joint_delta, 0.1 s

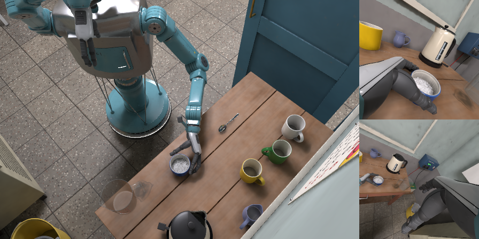R joints 158 -7 -80 60 -77 105 -109, 402 81 1307, 0 0 -100, 100 0 0, 96, tips 15 -12 123, 21 106 124, 4 106 125. L joints 18 37 -4 96 32 -29 79, 631 349 835, 65 -63 -43, -70 -72 0, 96, tips 15 12 123, 21 -106 124, 4 -106 125. Torso joints 224. Camera 1045 405 2048, -46 -5 -89, -2 100 -5

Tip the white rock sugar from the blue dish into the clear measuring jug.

L514486492486489501497500
